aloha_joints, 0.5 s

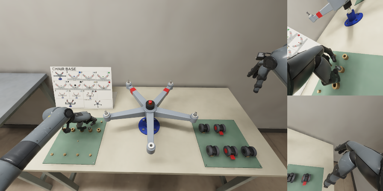R joints -2 69 22 108 49 -87 39, 498 -579 371, 0 -1 -100, 82 -57 0, 96, tips 17 -13 122, 29 106 123, 6 107 125, -18 107 121. L joints 30 41 -34 76 72 -52 -38, 626 237 46, 1 0 -100, -61 79 0, 11, tips 17 -27 108, 26 -66 109, 6 -44 75, -13 -40 67. Torso joints 682. Base. Head -10 43. Camera 132 -15 717, 72 -13 -68, -17 -98 0
[0.517, 0.717, -0.598, 1.325, 1.263, -0.913, -0.666, 0.11, 0.017, -0.027, 0.108, 0.026, -0.066, 0.109, 0.006, -0.044, 0.075, -0.013, -0.040, 0.067, -0.034, 1.210, 0.385, 1.881, 0.864, -1.511, 0.688, 1.00, 0.017, -0.013, 0.122, 0.029, 0.106, 0.123, 0.006, 0.107, 0.125, -0.018, 0.107, 0.121, 0.682, 0.000, 0.000, 0.000, -0.175, 0.751]

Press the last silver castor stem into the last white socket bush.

[0.520, 0.695, -0.605, 1.281, 1.268, -0.893, -0.698, 0.09, 0.018, -0.029, 0.108, 0.026, -0.063, 0.109, 0.006, -0.044, 0.074, -0.013, -0.040, 0.067, -0.035, 1.210, 0.385, 1.881, 0.864, -1.511, 0.688, 1.00, 0.017, -0.013, 0.122, 0.029, 0.106, 0.124, 0.006, 0.107, 0.125, -0.018, 0.107, 0.121, 0.682, 0.000, 0.000, 0.000, -0.175, 0.751]
